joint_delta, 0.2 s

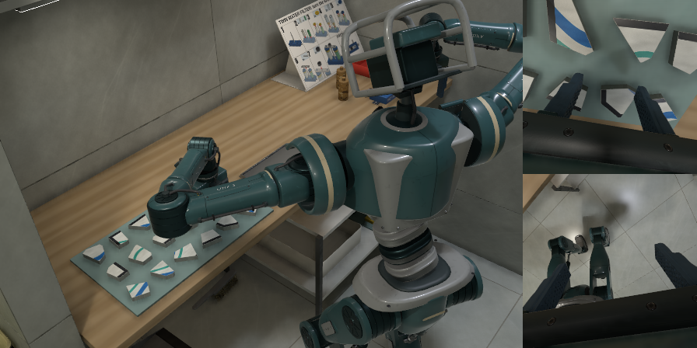R joints 147 66 -115 129 -55 98 -119, 293 -253 265, 0 0 -100, 0 -100 0, 110. L joints 85 91 -93 124 -94 83 58, 326 394 57, 1 -1 -100, 43 -90 1, 67. Torso joints 369. Base. Camera -832 646 1033, 76 -27 -59, -37 -93 -6

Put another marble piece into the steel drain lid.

R499499501500500500501500 L520567481463505499631500 B500500500
